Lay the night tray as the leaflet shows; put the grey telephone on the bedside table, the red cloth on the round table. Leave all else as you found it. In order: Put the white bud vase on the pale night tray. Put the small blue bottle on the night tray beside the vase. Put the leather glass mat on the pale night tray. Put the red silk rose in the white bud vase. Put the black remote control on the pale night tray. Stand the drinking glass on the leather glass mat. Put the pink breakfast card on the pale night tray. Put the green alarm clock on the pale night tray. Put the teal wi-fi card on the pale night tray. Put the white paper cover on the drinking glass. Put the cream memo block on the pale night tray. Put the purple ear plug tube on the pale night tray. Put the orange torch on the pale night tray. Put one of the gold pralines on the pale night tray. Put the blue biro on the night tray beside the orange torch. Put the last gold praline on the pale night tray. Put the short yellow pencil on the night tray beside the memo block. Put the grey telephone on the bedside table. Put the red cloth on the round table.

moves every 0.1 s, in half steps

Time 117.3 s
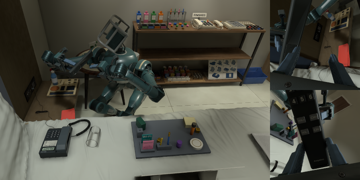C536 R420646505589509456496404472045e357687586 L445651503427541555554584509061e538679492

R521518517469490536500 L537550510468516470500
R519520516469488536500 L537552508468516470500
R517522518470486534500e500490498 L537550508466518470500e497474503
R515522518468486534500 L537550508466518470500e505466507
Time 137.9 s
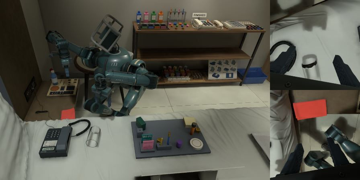C536 R388685548499600500467500594050e350643611 L457699484502600506591500459080e527660496

L475556410498472502500
L475554410498472500500
L475554410500472500500e453520490
L475556410500472500500e448520493
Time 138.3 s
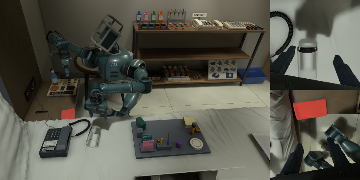C536 R388685548499600500467500594050e350643611 L452711465501600506598500478080e518666493

L475552417498474502500
L477546425498478502500
L485532446498484500500
L489522465498488500500
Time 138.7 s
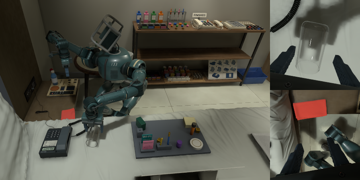C536 R388685548499600500467500594050e350643611 L448721449501600506600500495080e507671492

L494510482
hold
hold
hold
